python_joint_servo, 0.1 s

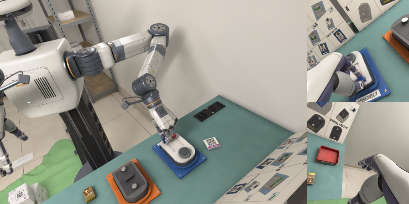R joints 111 16 -85 114 -104 96 -83, 450 36 267, 0 0 -100, 100 0 0, 96, tips 15 -12 123, 21 106 124, 4 106 125, -13 107 122, -28 104 102. L joints 89 114 -106 139 44 -59 66, 340 454 65, 0 -2 -100, -89 -45 1, 0, tips 15 -37 124, 16 -58 125, 7 -45 63, -10 -42 56, -22 -42 51. Torso joints 630. Base. Camera 864 425 631, -81 2 -59, 15 97 -17
right.servo_j([1.935, 0.274, -1.492, 1.995, -1.818, 1.682, -1.445])
right.gripper.move(0.096)
right.move_thumb(0.015, -0.012, 0.123)
right.move_index(0.021, 0.106, 0.124)
right.move_middle(0.004, 0.106, 0.125)
right.move_ring(-0.013, 0.107, 0.122)
right.move_little(-0.028, 0.104, 0.102)
left.servo_j([1.547, 1.988, -1.843, 2.422, 0.772, -1.022, 1.148])
left.gripper.move(0.000)
left.move_thumb(0.015, -0.037, 0.124)
left.move_index(0.016, -0.058, 0.125)
left.move_middle(0.007, -0.045, 0.063)
left.move_ring(-0.010, -0.042, 0.056)
left.move_little(-0.022, -0.042, 0.051)
torso.move(0.630)
base.move(0.000, 0.000, 0.000)

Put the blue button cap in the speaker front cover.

left.servo_j([1.543, 1.985, -1.851, 2.417, 0.764, -1.009, 1.145])
left.move_thumb(0.016, -0.049, 0.119)
left.move_index(0.018, -0.046, 0.120)
left.move_middle(0.007, -0.044, 0.063)
left.move_ring(-0.010, -0.043, 0.056)
left.move_little(-0.021, -0.042, 0.051)
